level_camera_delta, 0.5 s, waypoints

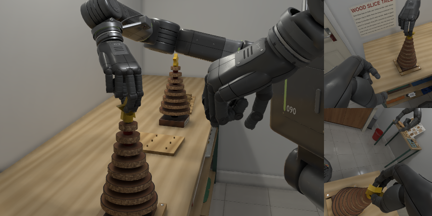R -73 212 764, 0 100 0, 49 0 -87, 11, tips 15 36 123, 23 62 125, 6 62 124, -10 40 65, -21 39 59. L 104 160 502, 7 91 40, 99 0 -16, 20, tips 15 -22 124, 15 -71 126, 7 -43 74, -10 -40 66, -22 -39 60. Base. Camera 432, 0 27 96, 100 -1 0

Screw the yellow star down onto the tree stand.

R500500500500534500489t503523490i498488496m499487495r500500494l501500496 L500500500 B500500500
